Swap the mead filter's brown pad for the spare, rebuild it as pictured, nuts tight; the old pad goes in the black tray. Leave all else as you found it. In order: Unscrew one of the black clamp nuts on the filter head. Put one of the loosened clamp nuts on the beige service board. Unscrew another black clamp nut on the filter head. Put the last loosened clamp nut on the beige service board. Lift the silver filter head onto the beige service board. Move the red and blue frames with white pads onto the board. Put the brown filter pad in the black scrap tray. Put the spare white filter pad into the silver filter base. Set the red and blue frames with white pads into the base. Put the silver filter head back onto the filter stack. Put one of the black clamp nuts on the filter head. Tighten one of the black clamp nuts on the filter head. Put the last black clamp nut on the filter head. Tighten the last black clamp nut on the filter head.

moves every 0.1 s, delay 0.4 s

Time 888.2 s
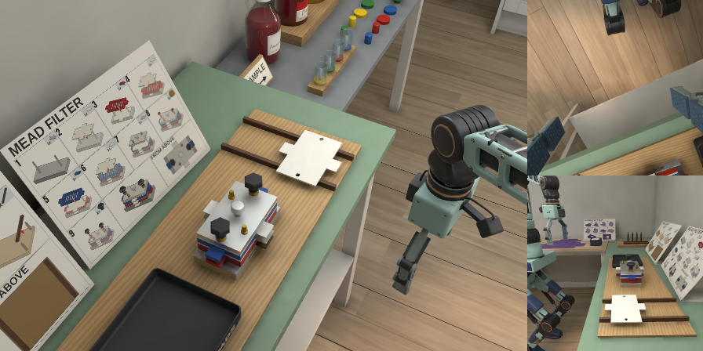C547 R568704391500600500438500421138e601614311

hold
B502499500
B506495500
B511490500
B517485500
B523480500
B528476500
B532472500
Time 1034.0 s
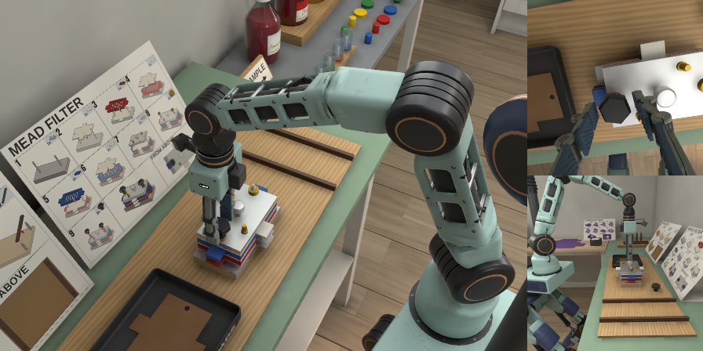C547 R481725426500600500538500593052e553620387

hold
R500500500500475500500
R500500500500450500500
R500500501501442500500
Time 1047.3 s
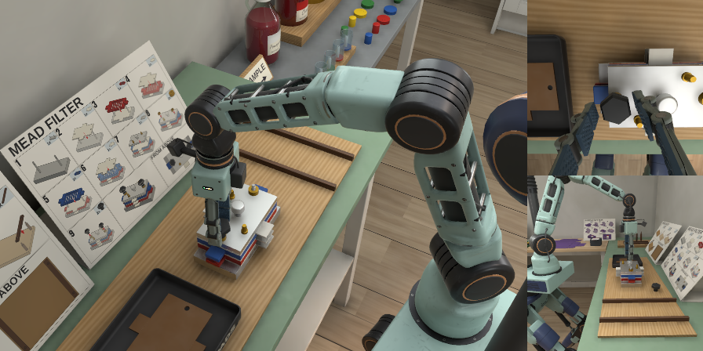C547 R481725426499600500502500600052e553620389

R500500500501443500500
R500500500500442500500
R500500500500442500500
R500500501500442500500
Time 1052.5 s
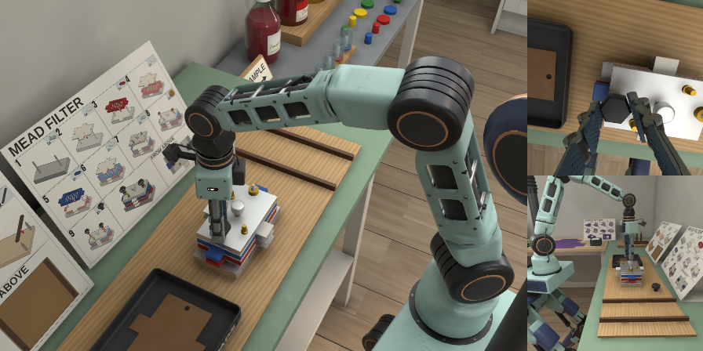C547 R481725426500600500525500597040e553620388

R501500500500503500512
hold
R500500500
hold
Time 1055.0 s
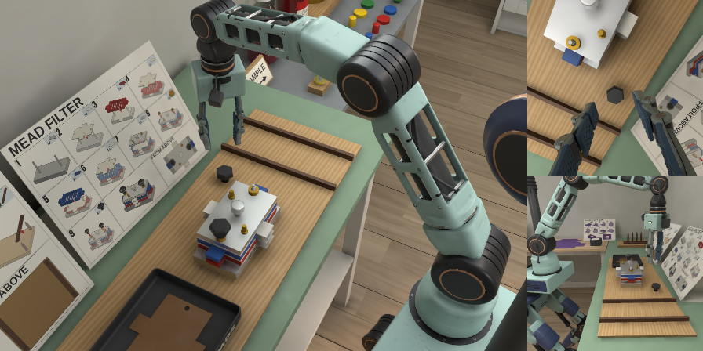C547 R481718481500600499410500457052e541632420

R500517499501482500500
R500507499500492500500
hold
hold
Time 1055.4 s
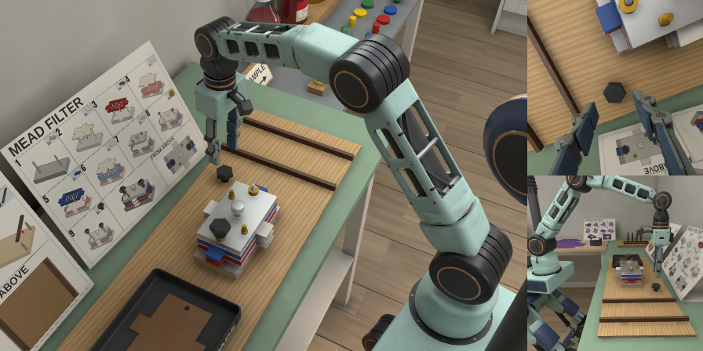C547 R480733483500600499452499412052e540635425

R500500500
R500501500
R500506500
R500511500
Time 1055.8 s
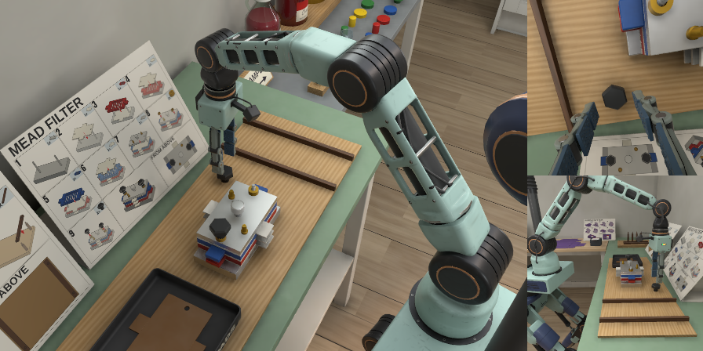C547 R480736483500600499462500407052e540636425

R500518500
R500522501
R500519501
R500512500501500501500
R500506499
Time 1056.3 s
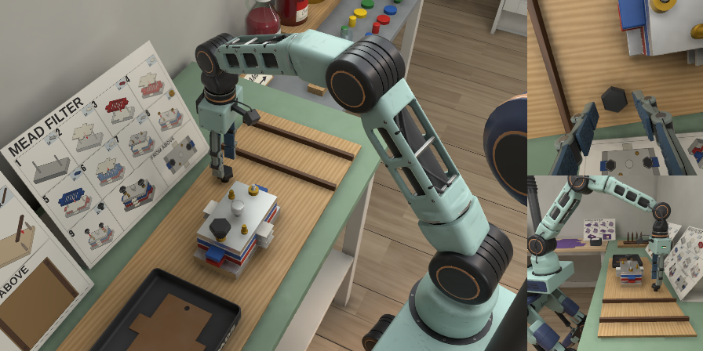C547 R480741483500600499462500407052e539637426

hold
R500500500
R500500500500500500460
R500500500500500500460
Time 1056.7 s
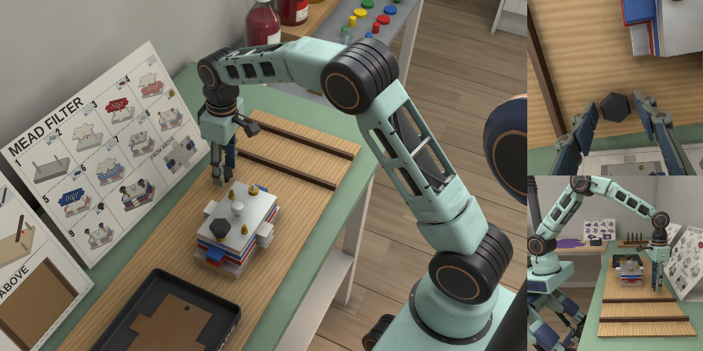C547 R481747483499600500462500407052e538638427

R500500500500500500460
R500500500500500500460
hold
hold
hold
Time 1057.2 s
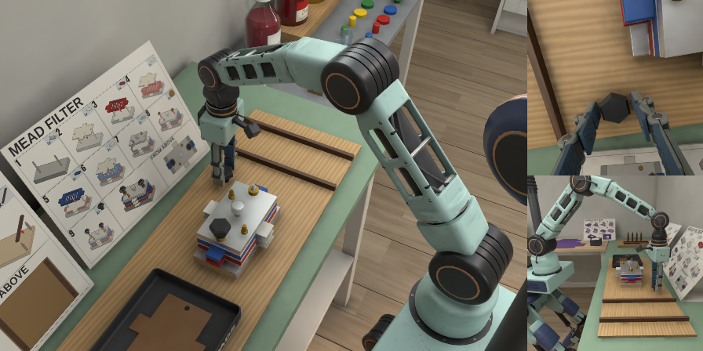C547 R480747483499600500462500407036e538638427

hold
R500495500500494500500
R500488500500485500500
R500477500500471500500
R501468501500459500500
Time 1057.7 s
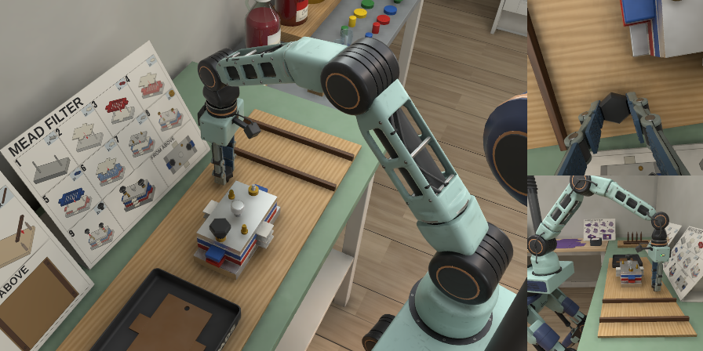C547 R480747483499600500462500407035e538638427

R500462501500450500500
R500460500500446500500
R501462498501446500500
R504465495501445500500
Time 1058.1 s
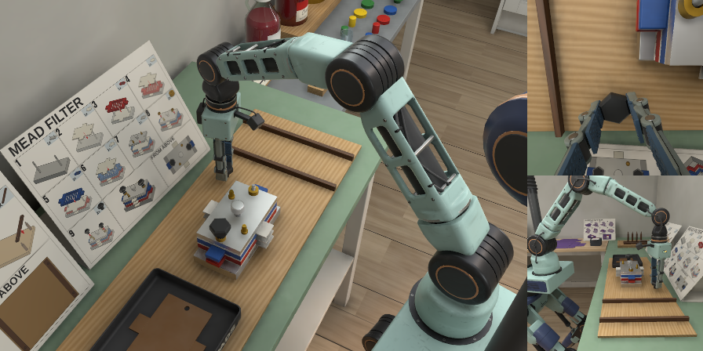C547 R480740483499600500494500400035e542636428

R510477486500447500500
R515489476500447500500
R519496469500446500500
R521499466501444499500
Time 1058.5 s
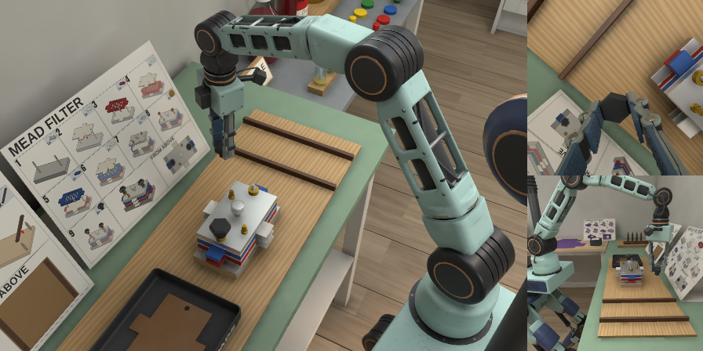C547 R481723482499600500569501428035e549632428

R521500466500446499500
R521500466500446499500
R517501472500454499500
R513504479499463499500
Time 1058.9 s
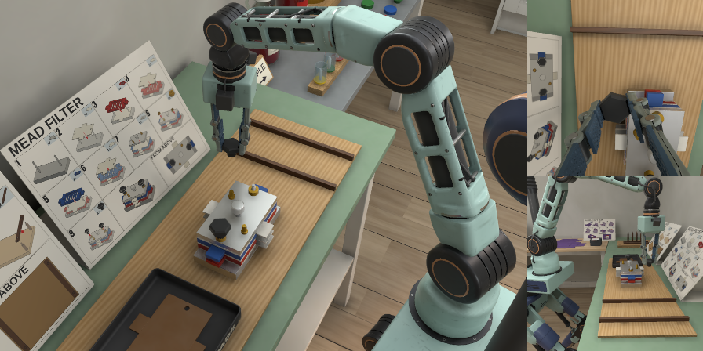C547 R488718471499600500600501502035e560624422

R506508490499474499500e508499503
R502510498499482500500e509504518
R500506500499491500500e508504517
R500501500
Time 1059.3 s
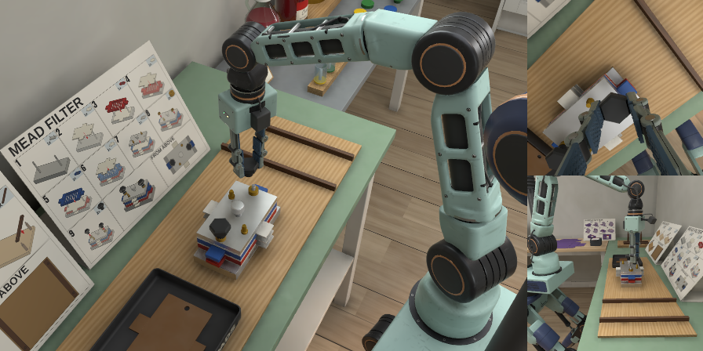C547 R496718458500600501572500570035e568619414

hold
hold
R500503500
R500506500
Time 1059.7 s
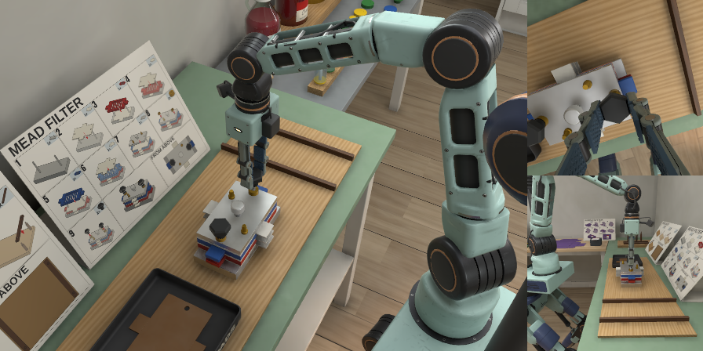C547 R497721456500600499554500584035e571620420

R500508500
R500508500
hold
R500502500
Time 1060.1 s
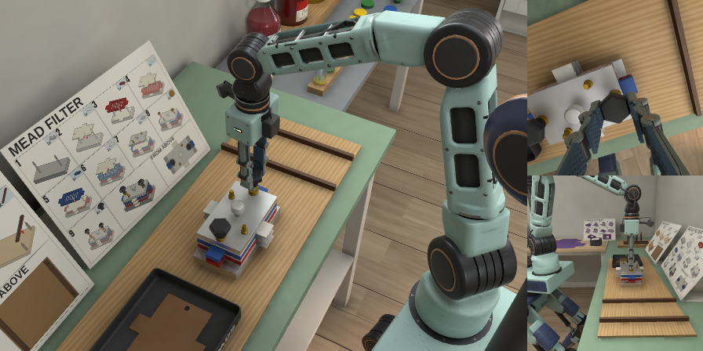C547 R497722456500600500554500584035e570620420

hold
hold
R500502500500526500500
R500502500500550500500
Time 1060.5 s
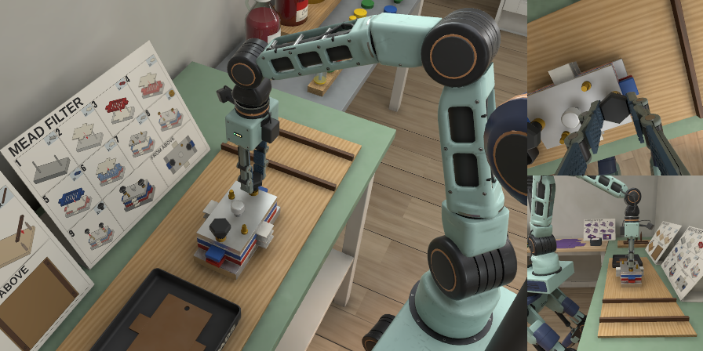C547 R497724456501600500554500584035e570621421

R500502500500557500500
R500502500500559500500
R499502500500561500500
R499502500500559500500
R499502500500558500500
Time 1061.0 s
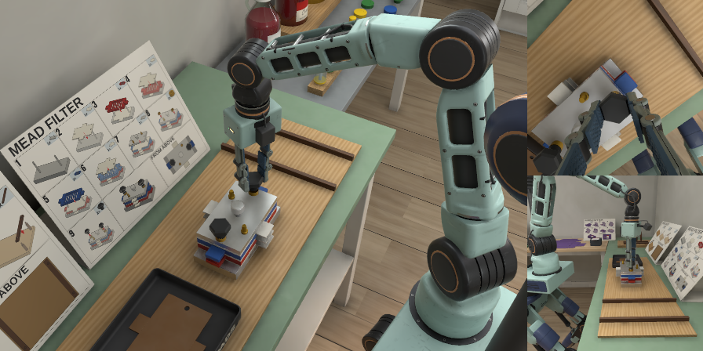C547 R497724456500600499592500540035e569620418

R499502500500559500500
R499502500500560500500
R499502500500558500500
R499502500500559500500
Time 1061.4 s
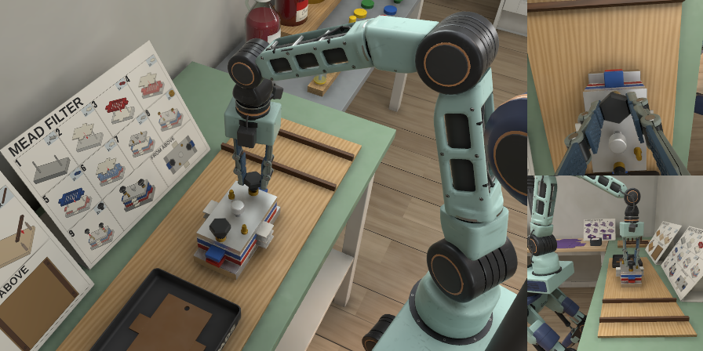C547 R497724456500600500588500453035e567619415

R499502500500560500500
R499501500500560500500
R499501500500559500500
R499501500500559500500
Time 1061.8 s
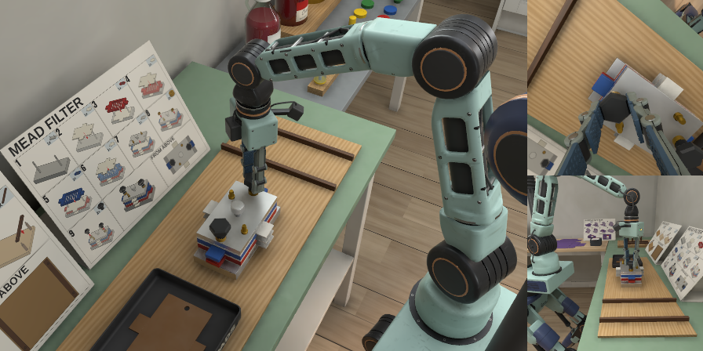C547 R497724456500600500518500402035e565619413

R499501500499559500500
R499501500499560501500
R499501500500559501500
R499501500499559500500
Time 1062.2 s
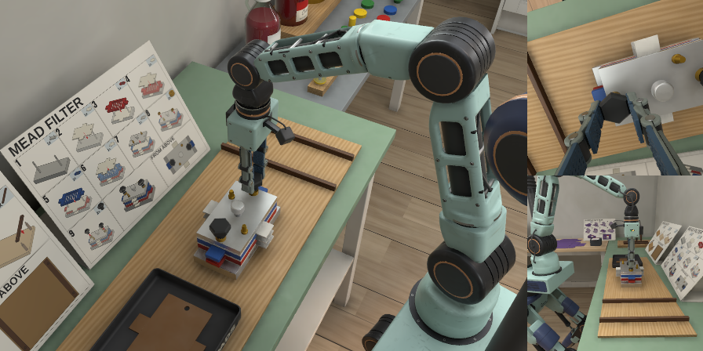C547 R497724456500600500435500424035e564619410

R499501500499559501500
R499501500500559501500
R499501500500559501500
R499501500500559501500
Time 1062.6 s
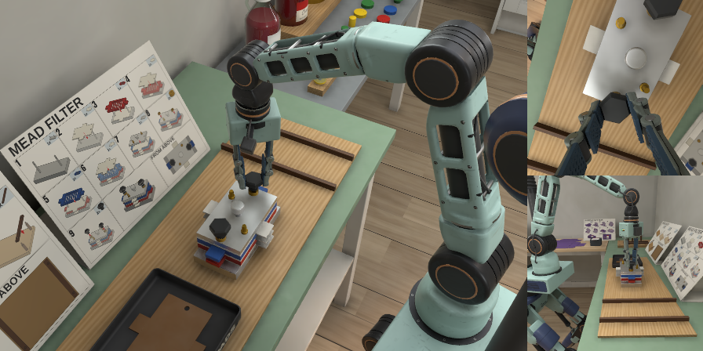C547 R497724456501600500400501505035e562619408

R499501500500559501500
R499501500500559501500
R499501500500559501500
R499501500500558501500
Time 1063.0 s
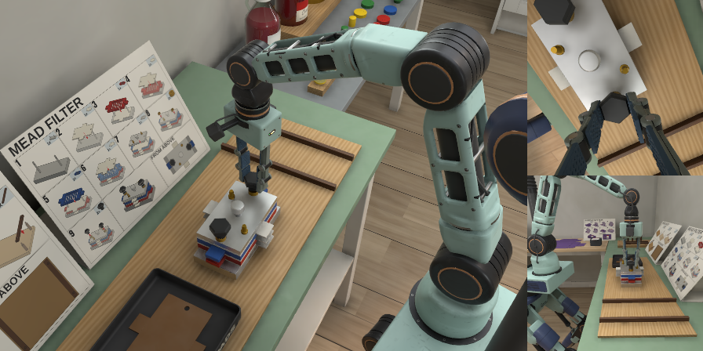C547 R497724456501600500441500581035e561619407

R499501500500555501517
R499501500500534501500
R499501500500512501500
hold
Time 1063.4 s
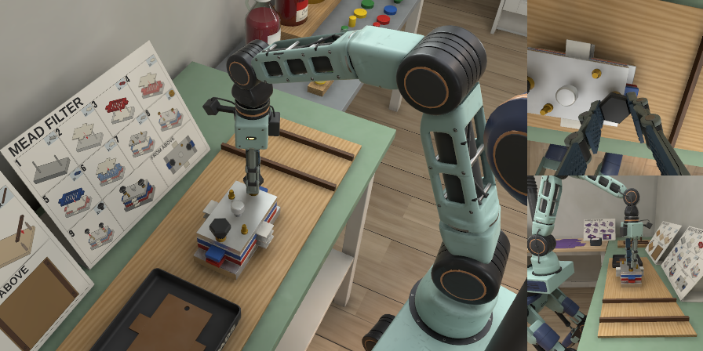C547 R497724456501600500527500596035e559619405

hold
hold
R500500500501475500500
R500500500501450500500
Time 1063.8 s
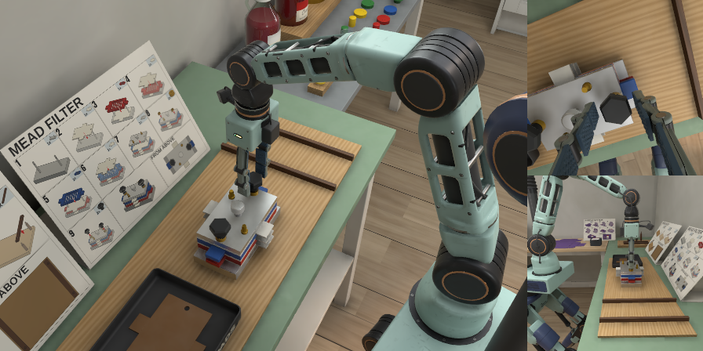C547 R497725456500600500555500584052e559619404

R500500500500442500500
R500500500500442500500
R500500500501443500500
R501500500501442500500
R500500500500442499500
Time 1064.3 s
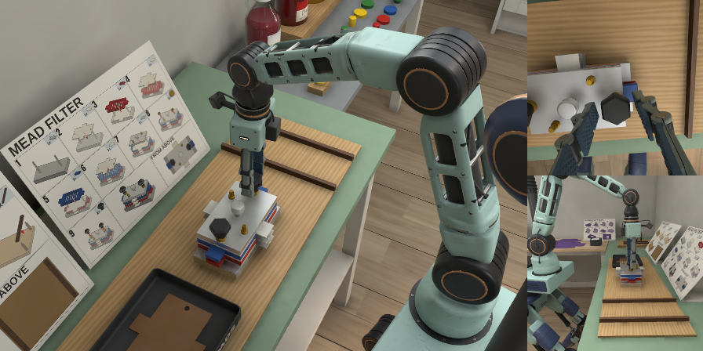C547 R497725456500600501509500600052e560619405

R500500500500442499500
R500500500500441500500
R500499500500442500500
R500499500500442500500
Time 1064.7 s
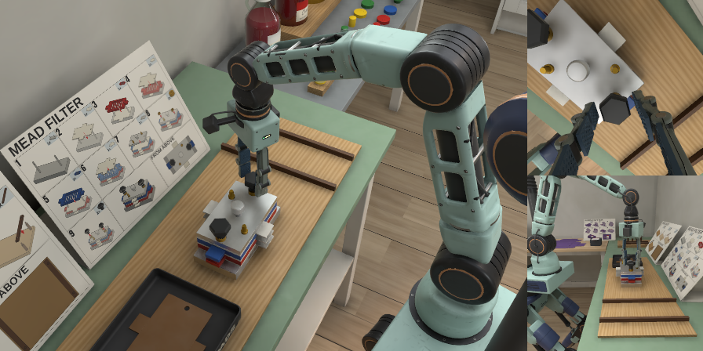C547 R497725456500600501429499571052e561619407

R500500500500443500500
R500500500501443500500
R500500500501443500500
R500500500500442500500
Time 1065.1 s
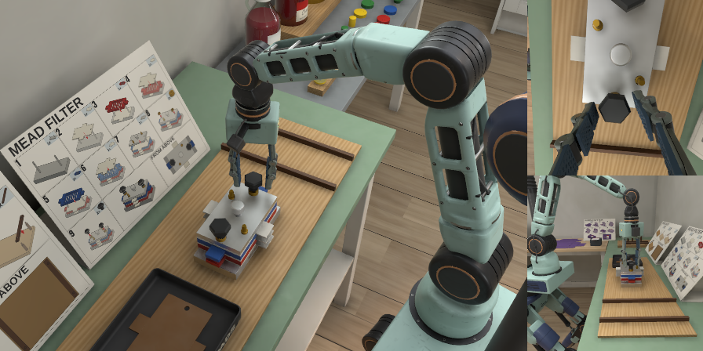C547 R497724456500600500401500488052e562619409

R500500500500441499500
R500500500500442499500
R500500500500442500500
R500500501500443500500
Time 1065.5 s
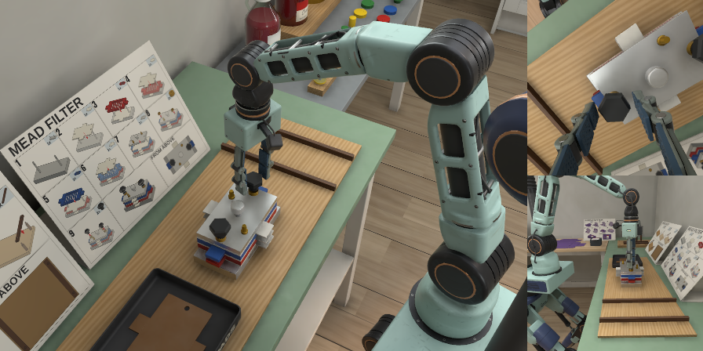C547 R497724456500600501445500416052e564619410

R500500500501442500500
R500500500501442500500
R501500500500443500500
R500500500500442499500e505501508
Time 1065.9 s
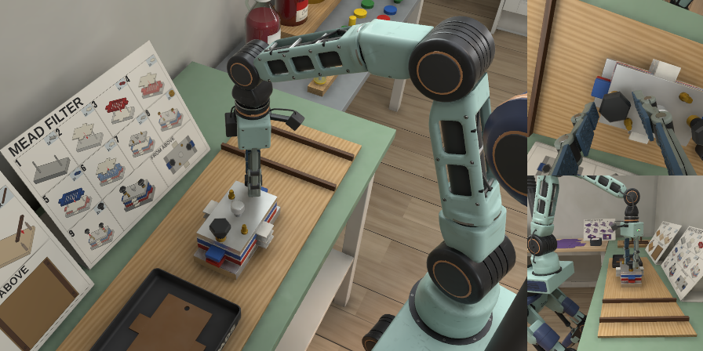C547 R497724456500600500531500405052e565619412

R500500500501446500460
R500500500500467500460
R500500500500489500460
R500500500500499500460
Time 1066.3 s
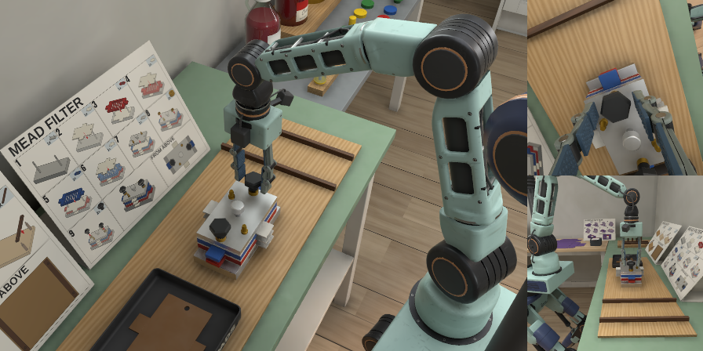C547 R497724456500600500593500463052e567619415

R499500500500500500464
hold
R499500500500504500500
R499500500500525500500
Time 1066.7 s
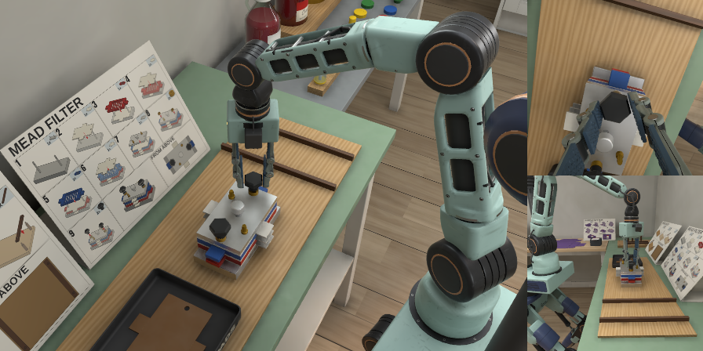C547 R497724456500600500600500504035e567619416

R499500500500548501500
R499500500500557501500
R499500500500559500500
R499500500500559501500
